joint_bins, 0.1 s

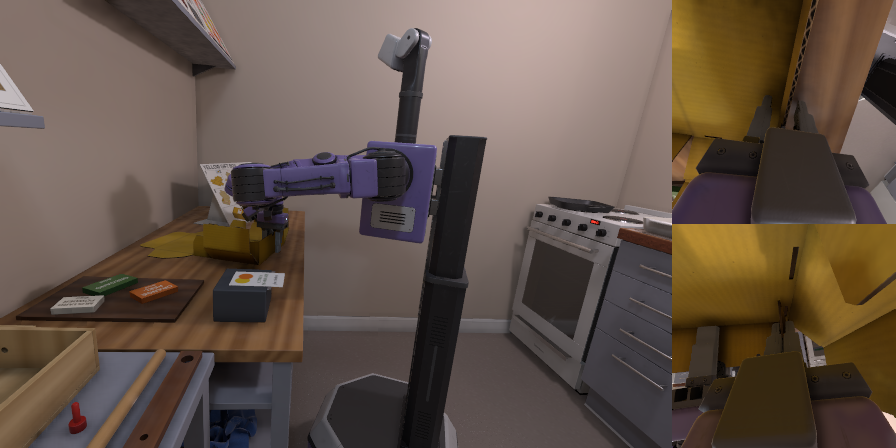R joints 89 0 63 38 -5 -137 69, 520 -93 47, -57 -18 -80, 31 -95 -1, 6. L joints 82 22 84 97 -68 -100 23, 455 15 25, 0 0 -100, -99 -11 0, 34. Torso joints 686. Base. Camera -33 971 377, 26 -94 -23, -96 -28 7

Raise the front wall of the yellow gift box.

128 128 128 128 128 128 128 0 128 128 128 128 128 128 128 92 128 128 128 128
